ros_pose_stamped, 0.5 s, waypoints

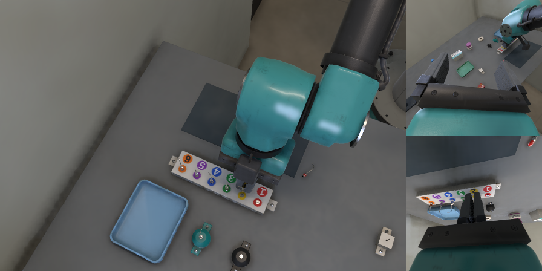R 837 57 47, 26 15 -95, -52 85 0, 4. L 559 246 293, 97 -7 -24, -17 -89 -42, 94. Camera 968 188 656, -17 -35 -92, -83 55 -6
right_pose: {position: {x: 0.8369, y: 0.0568, z: 0.0467}, orientation: {x: -0.267, y: 0.952, z: 0.039, w: 0.146}}
right_gripper: {position: 0.0041}
left_pose: {position: {x: 0.5593, y: 0.2463, z: 0.2928}, orientation: {x: -0.762, y: 0.204, z: -0.603, w: 0.117}}
left_gripper: {position: 0.0940}

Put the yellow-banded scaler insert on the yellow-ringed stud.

right_pose: {position: {x: 0.8378, y: 0.0578, z: 0.0435}, orientation: {x: -0.268, y: 0.952, z: 0.039, w: 0.145}}
right_gripper: {position: 0.0000}
